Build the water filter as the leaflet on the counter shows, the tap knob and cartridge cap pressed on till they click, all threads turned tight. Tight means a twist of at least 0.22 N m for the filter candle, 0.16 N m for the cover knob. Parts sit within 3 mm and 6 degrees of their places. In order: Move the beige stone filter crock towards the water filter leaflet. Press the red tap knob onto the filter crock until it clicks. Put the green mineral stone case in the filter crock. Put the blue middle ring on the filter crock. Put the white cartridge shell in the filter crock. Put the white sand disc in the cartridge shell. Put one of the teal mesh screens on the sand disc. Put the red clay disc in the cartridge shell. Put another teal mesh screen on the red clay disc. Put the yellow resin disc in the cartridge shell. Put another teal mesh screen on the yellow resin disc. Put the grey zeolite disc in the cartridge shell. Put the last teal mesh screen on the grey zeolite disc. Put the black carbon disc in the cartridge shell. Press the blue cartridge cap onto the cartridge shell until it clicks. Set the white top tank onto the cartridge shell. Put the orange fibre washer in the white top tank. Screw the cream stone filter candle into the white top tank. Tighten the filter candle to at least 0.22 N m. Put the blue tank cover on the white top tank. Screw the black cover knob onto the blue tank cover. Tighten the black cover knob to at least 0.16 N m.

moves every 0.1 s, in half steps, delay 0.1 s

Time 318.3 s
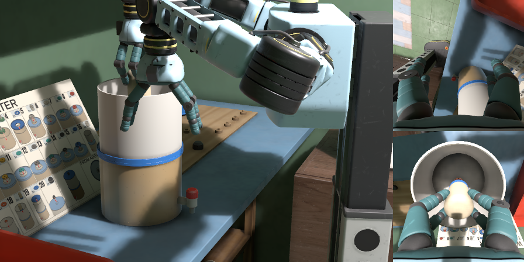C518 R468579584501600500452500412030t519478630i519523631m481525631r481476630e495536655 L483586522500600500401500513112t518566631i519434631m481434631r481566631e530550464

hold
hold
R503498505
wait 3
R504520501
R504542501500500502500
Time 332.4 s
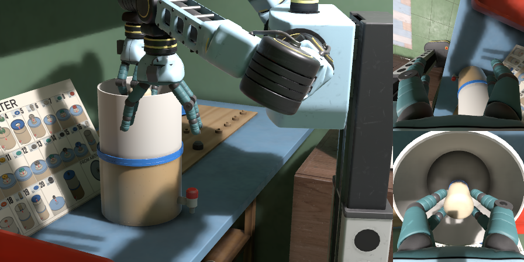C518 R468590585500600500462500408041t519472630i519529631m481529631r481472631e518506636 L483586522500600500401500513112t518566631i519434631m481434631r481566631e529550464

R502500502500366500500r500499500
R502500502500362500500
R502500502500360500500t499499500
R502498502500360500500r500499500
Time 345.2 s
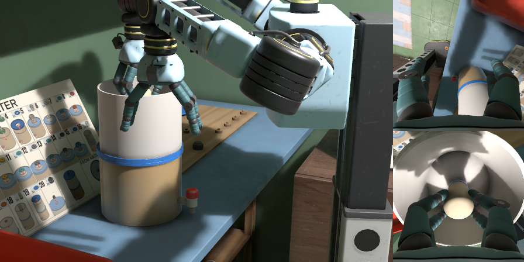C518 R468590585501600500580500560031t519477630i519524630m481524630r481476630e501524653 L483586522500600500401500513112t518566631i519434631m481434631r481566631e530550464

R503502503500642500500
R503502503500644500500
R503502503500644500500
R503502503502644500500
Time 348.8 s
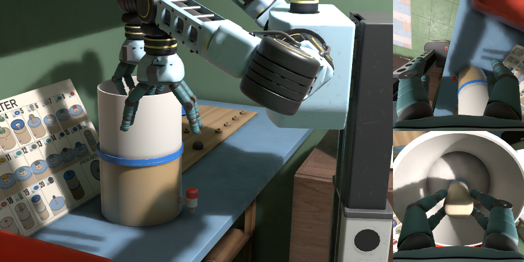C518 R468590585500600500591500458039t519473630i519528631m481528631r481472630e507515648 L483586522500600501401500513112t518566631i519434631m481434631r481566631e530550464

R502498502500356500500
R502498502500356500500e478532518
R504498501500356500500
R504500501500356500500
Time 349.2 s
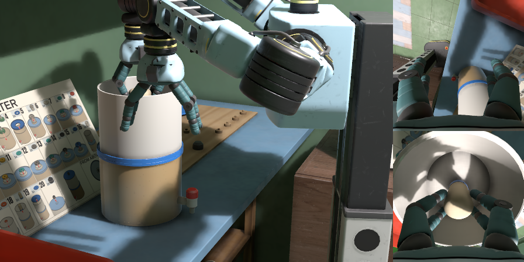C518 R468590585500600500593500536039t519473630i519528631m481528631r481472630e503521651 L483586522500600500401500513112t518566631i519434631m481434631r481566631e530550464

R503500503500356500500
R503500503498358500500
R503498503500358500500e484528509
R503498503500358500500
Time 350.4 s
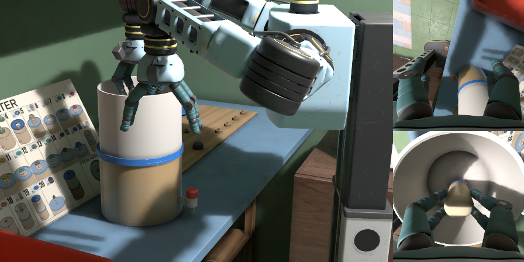C518 R468590585500600500407500537039t519473630i519528631m481528631r481472630e496535656 L483586522500600500401500513112t518566631i519434631m481434631r481566631e530550464

R502500500500444500500
hold
Rt499503501i500496500m500496500r500504500
hold
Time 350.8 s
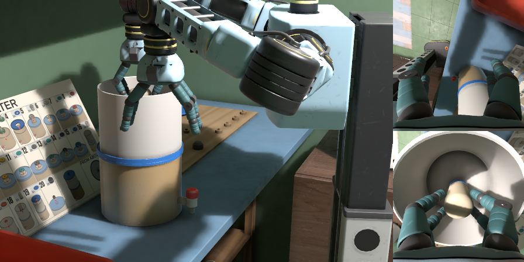C518 R468590585499600500400499504040t519472630i519528631m481528631r481472630e495537656 L483586522500600500401500513112t518566631i519434631m481434631r481566631e530550464

R503498503t499503501i500496501m500500501r500504501
Rt500503499i500494499m500494499r500505499
Rt500513496i500479493m500479493r500520494
Rt500517494i500472489m500470489r500527490
R503500503m500472489
R503502503m500474490r500526490
R503506503500506500500
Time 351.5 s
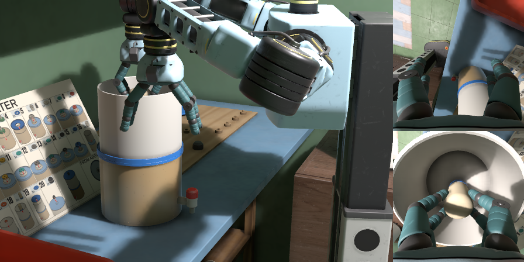C518 R468590585500600500400500504032t519476630i519524631m481524631r481475631e495537656 L483586522500600500401500513112t518566631i519434631m481434631r481566631e530550464

R503508503500544500500e503490497
R503508503500588500500t500517494i500471488m500471488r500529488
R503506503500622500500t500520493i500467485m500467485r500532485
R503506503498640500500t499522491i500464482m500464482r500535482
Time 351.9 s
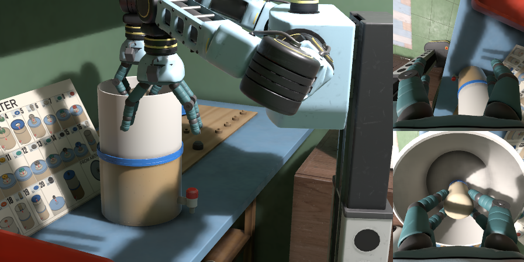C518 R468590585500600501403499522032t519477630i519524631m481525631r481476630e495536656 L483586522500600500401500513112t518566631i519434631m481434631r481566631e530550464

R503506503498644500500t499521492r500535483
R503506503500646500500e510476494
R503506503500646500500
R503506503500648500500
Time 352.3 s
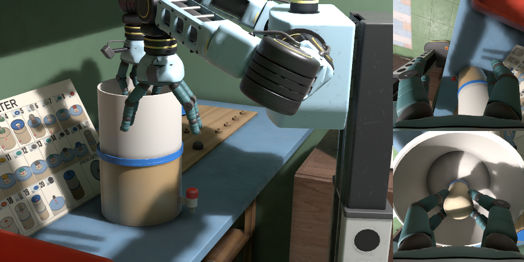C518 R468591585500600500446500584031t519477630i519524630m481524630r481476630e497533656 L483586522500600500401500513112t518566631i519434631m481434631r481566631e529550464

R503506503500648502500
R503506503500648500500e515470489
R503506503500646500500
R503506503500646500500
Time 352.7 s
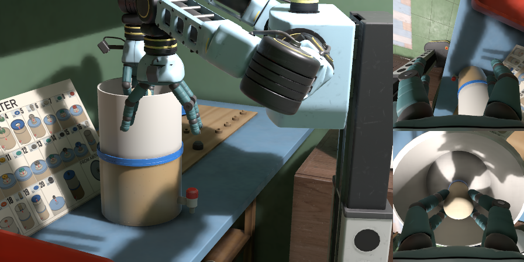C518 R468591585500600500523500597031t519477630i519524630m481524630r481476630e499528654 L483586522500600500401500513112t518566631i519434631m481434631r481566631e530550464

R503506503500646502500
R503506503502648502500
R503506503502648500500
R503506503500648500500e522466476
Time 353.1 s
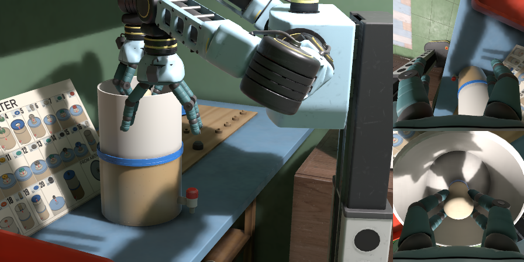C518 R468591585500600500586500551031t519477630i519524630m481524630r481476630e502523653 L483586522500600500401500513112t518566631i519434631m481434631r481566631e530550464

R503506503500646500500
R503506503500644500500
R503506503502632500500
R502506502502620500500
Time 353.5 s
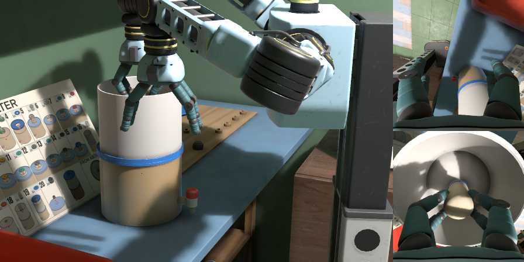C518 R468591585500600499596499473031t519477630i519524630m481524630r481476630e505518650 L483586522500600500401500513112t518566631i519434631m481434631r481566631e529550464

R502508502502610500500
R502508502500604500500
R502508502500602500500
R502508502500596500500
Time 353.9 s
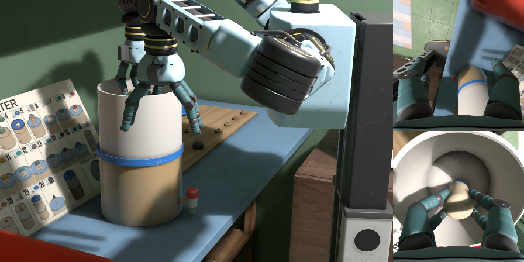C518 R468591585500600499561499421031t519477630i519524630m481524630r481476630e509514646 L484586522500600500401500513112t518566631i519434631m481434631r481566631e529550464

R502508502502572500500
hold
hold
R502508502500508500500
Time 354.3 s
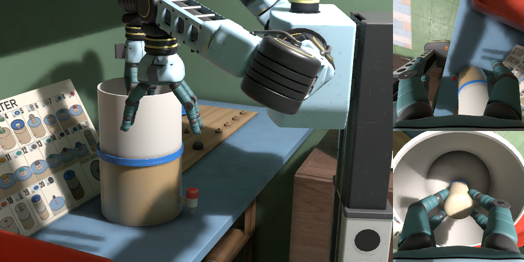C518 R468591584500600500524500403031t519477630i519523630m481524630r481476630e511511643 L484586522500600500401500513112t518566631i519434631m481434631r481566631e529550464

hold
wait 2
Rt499514496i500468486m500468486r500532486
Rt499504501i500484497m500484497r500516497
Rt499485505i500513505m500512505r500488505
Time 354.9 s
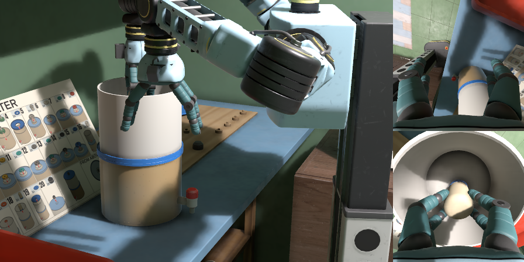C518 R468591584500600499521500402031t519476630i519523630m481524630r481476630e511511643 L484586522500600500401500513112t518566631i519434631m481434631r481566631e529550464

Rt500465503i500536503m500536503r500467503
Rt500461500i500537501m500537501r500461500
Rt500471497
Ri500518496m500518496r500481496
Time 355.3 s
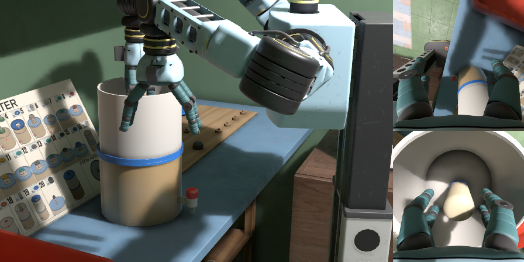C518 R468592585500600500520500402095t519442634i519553634m481553635r481446634e511511643 L483586522500600500401500513112t518566631i519434631m481434631r481566631e529550464

hold
hold
R502472502
R503444505t500505500i500495500m500495500r500506500
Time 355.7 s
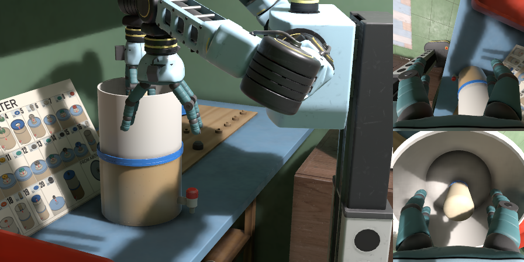C518 R468592585500600500520500402112t518435632i519565631m481565632r481434631e511511643 L483586522500600500401500513112t518566631i519434631m481434631r481566631e530550464

R508416520500496500500t500511500i500489500m500489500r500512500
R516408540500490500500i500489500
R526426577500482500500t500510499i500490499m500490499r500511499e540472568
R533454610500474498500t500510499i500490499m500490499r500511499e542480597
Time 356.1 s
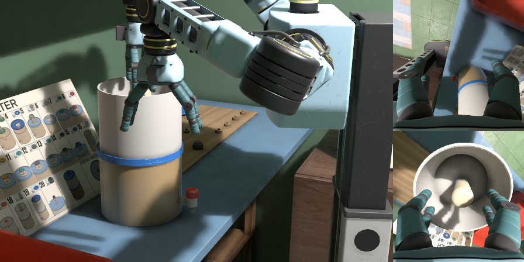C518 R469580588499600500523500403095t518445632i519555632m481556632r481445631e515508647 L483586522500600501401500513112t518566631i519434631m481434631r481566631e529550464

R538480633500468498500t500511499i500489499m500490500r500511498e535500627
R542498643500466498500t500512491i500488493m500489494r500512491e533518638
R544512645502464498500t500514485i500487487m500488488r500515485e531540646
R544522643502464498500t500515483i500484483m500485484r500516483e536552641
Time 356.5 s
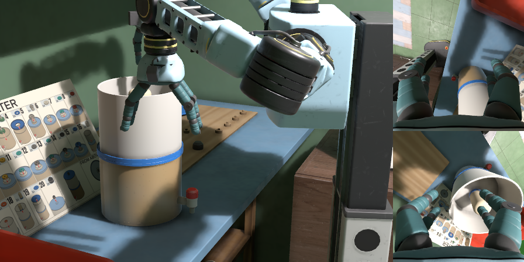C518 R475576608500600499539499408068t519459627i519543629m481544629r481458627e521506665 L483586522500600501401500513112t518566631i519434631m481434631r481566631e529550464

R545530641502466498500t500512487i500487485m500486484r500513486e537572639
R543536641502466498500t500505495i500491490m500489489r500505494e546582633
R543540641502466498500t500503497m500495494r500503496e552598626
R541544640502466498500t500501500i500499500m500499500r500501500e563602614
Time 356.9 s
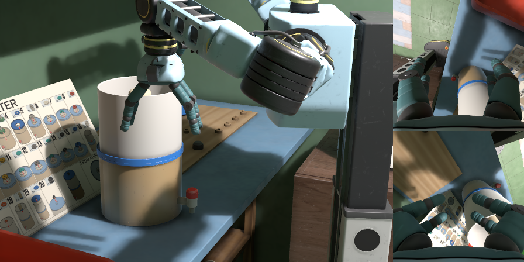C518 R481580630499600499556499417040t519472612i519528612m481528613r481472613e528516688 L483586522500600501401500513112t518566631i519434631m481434631r481566631e530550464

R541546638502466498500t500505497i500494498m500494498r500507497e570612601
R542546636502466498500t500501500i500499500m500499500r500501500e581618590
R543548637502466498500t500504498i500492496m500492496r500507497
R543546637504466499500t500498500i500502500m500502499r500498500
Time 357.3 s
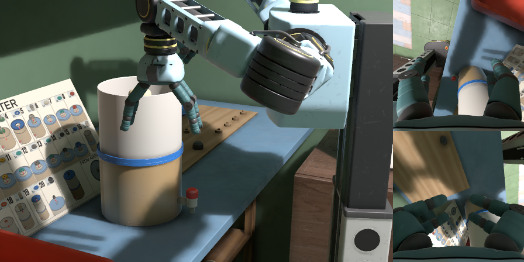C518 R487587653500600498570499429034t519475611i519525611m481525612r481475611e539534706 L483586522500600501401500513112t518566631i519434631m481434631r481566631e530550464

R542548636504466499500
R542548634504466499500i500504501
R542548634502468498500
R542548636504468499500e586598499
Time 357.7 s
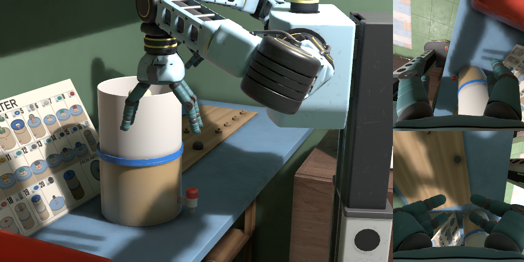C518 R492594674499600498582500443036t519474611i519526611m481526611r481474611e554554714 L483586522500600501401500513112t518566631i519434631m481434631r481566631e530550464

R543548637504468499500e588578491
R543548637504466499500e583556486
R545546637504466499500e573534483
R543544637504466499500e565522484
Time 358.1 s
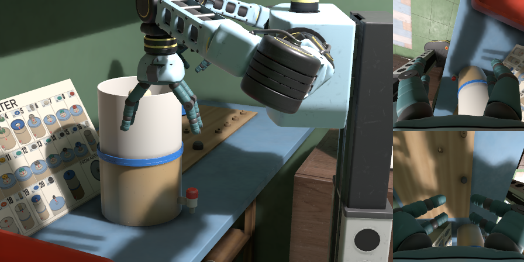C518 R498602696499600498591500459037t519474611i519526611m481526611r481474611e568569714 L483586522500600500401500513112t518566631i519434631m481434631r481566631e530550464

R543544639504466499500e554508485
R543546639504466499500
R543546639504466499500
R543546639504468501500
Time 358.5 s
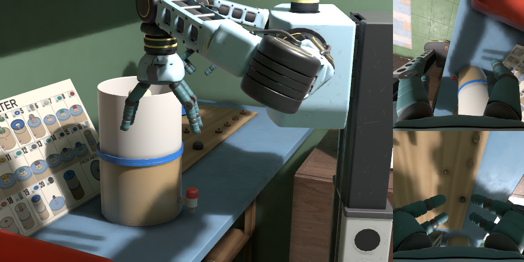C518 R504609718500600498597500477037t519474611i519526611m481526611r481474611e578571711 L483586522500600500401500513112t518566631i519434631m481434631r481566631e529550464

R543544639504468501500
R543544637504466501500e500500500
R542544636504466501500e489500504
R542546636504466501500
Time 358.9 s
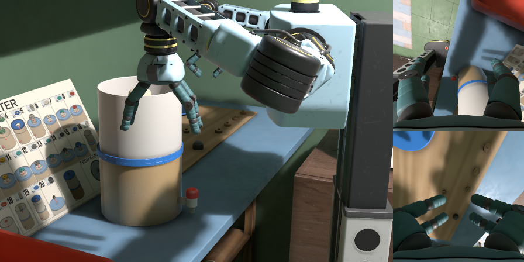C518 R511616740500600498600500495037t519474611i519526611m481526611r481474611e580571711 L483586522500600500401500513112t518566631i519434631m481434631r481566631e529550464

R542546636504466501500
R543544637504466499500
R541542630504468499500
R537538619504470501500
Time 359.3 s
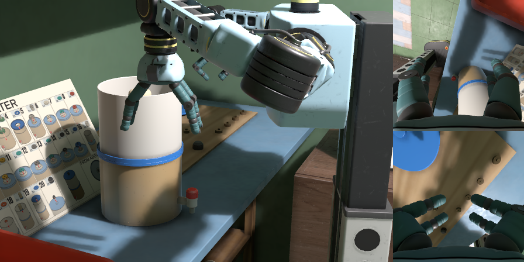C518 R516624762500600498599500514037t519474611i519526611m481526611r481474611e575569712 L483586522500600500401500513112t518566631i519434631m481434631r481566631e529550464

R530528595506476501500
R522516568506484501500
R515508542506490499500
R509502525
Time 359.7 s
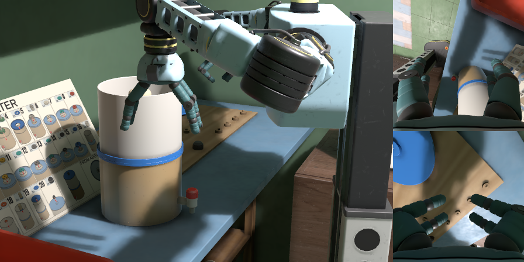C518 R521629776500600498597501526037t519474611i519526611m481526611r481474611e565564715 L483586522500600500401500513112t518566631i519434631m481434631r481566631e529550464

hold
hold
hold
hold
hold
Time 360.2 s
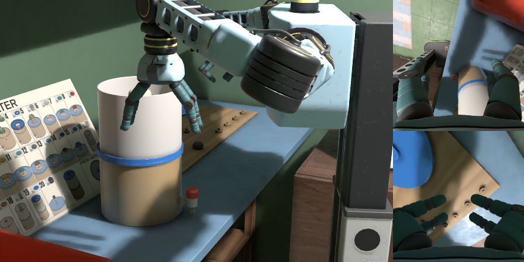C518 R521629779500600500596500527037t519474611i519526611m481526611r481474611e561564715 L483586522500600500401500513112t518566631i519434631m481434631r481566631e529550464

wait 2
R501498496
R502498492
hold
R501498494
hold
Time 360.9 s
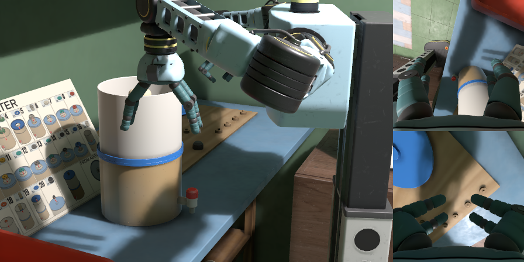C518 R521629778500600500596500527037t519474611i519526611m481526611r481474611e562564715 L483586522500600500401500513112t518566631i519434631m481434631r481566631e529550464

hold
B502499501
B510496505
B524490513
B537485520
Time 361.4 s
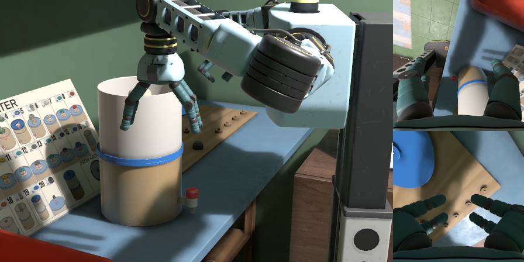C518 R519629778500600500596500528037t519474611i519526611m481526611r481474611e560564716 L483586522500600500401500513112t518566631i519434631m481434631r481566631e529550464

B545482523
B546481523
B540483521
B528488515
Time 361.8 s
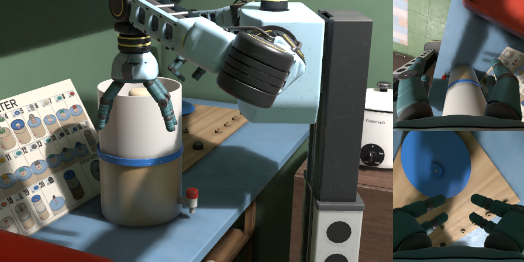C518 R489630784501600500594499534037t519474611i519526611m481526611r481474611e535564723 L469586526500600500400500507112t518566631i519434631m481434631r481566631e520550470

B513495507
hold
hold
hold
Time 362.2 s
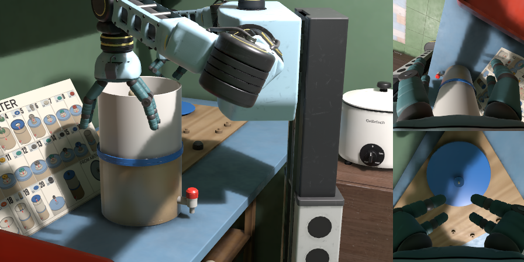C518 R477630785501600500593499536037t519474611i519526611m481526611r481474611e526564725 L464586526500600500400500504112t518566631i519434631m481434631r481566631e517550472

hold
hold
hold
hold
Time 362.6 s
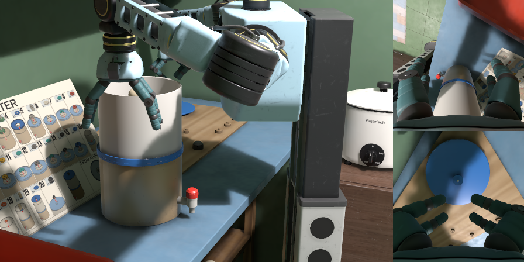C518 R477630785501600500593499536037t519474611i519526611m481526611r481474611e525564725 L464586526500600500400500504112t518566631i519434631m481434631r481566631e516549472

hold
R503500497 L503504497
R500514498e496516499 L500516498e498514502
R498534500e498532500 L498534500e498532500
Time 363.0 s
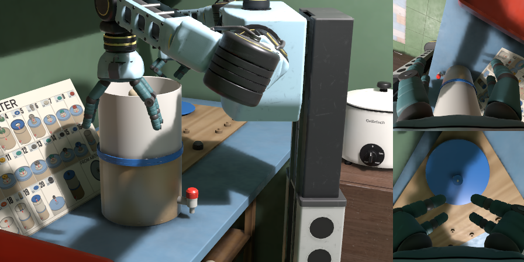C518 R478629784500600500593500536037t519474611i519526611m481526611r481474611e525564725 L465586526500600500400500504112t518566631i519434631m481434631r481566631e516550472

R500550498e498548500 L500552498e500550500
R502560498e498552500 L502560498e500556500
R502558498e498554500 L505560497e502556500
R502548498e500556500 L505552497e500554500
